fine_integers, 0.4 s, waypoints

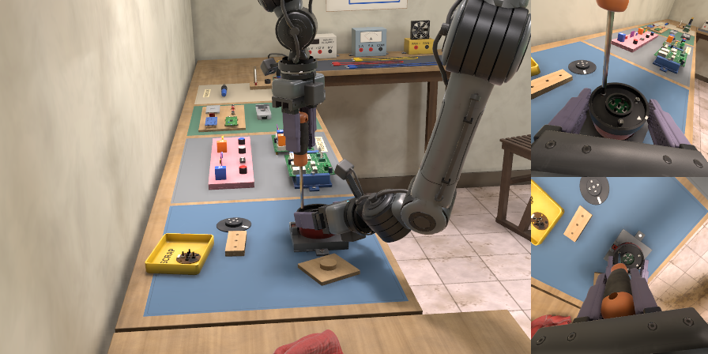R 377 29 201, -1 -1 -100, -72 -70 1, 33. L 343 37 57, 43 -85 -31, -89 -45 0, 81. Base. Camera 505 1181 544, -5 -94 -33, -100 7 -4
37727,2943,20113,28829,-12225,-131,3285,34332,3699,5725,18277,-11185,13186,8062,0,0,0

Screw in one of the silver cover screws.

37586,2880,19811,19801,-24392,-168,1953,34319,3699,5738,18278,-11187,13187,7186,4,4,0
